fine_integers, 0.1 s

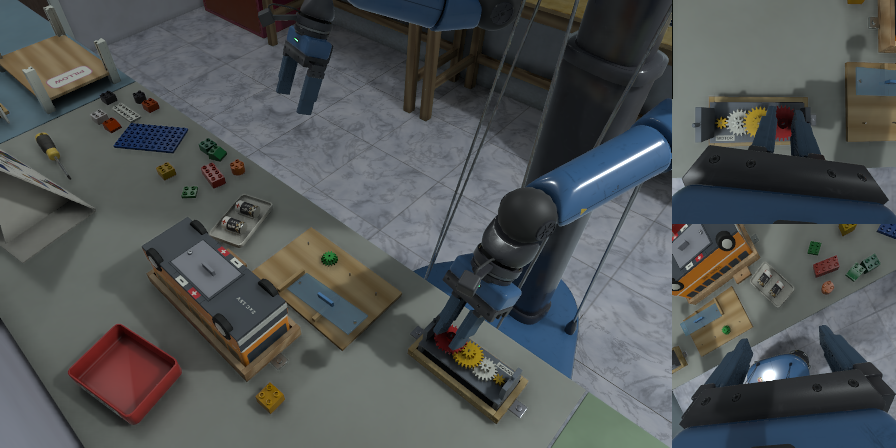R 385 -332 1020, 43 4 -90, -15 -98 -12, 94. L 439 175 872, 48 0 -88, 0 -100 0, 23. Base. Camera 803 420 1568, -38 -57 -73, -81 59 -4
38541,-33232,101955,-29763,2629,-6660,9400,43864,17543,87225,-30411,45,-7822,2338,0,0,0

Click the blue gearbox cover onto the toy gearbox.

38547,-33235,101954,-29763,2628,-6661,9400,43945,17330,87900,-30412,48,-7809,2867,-1,5,0
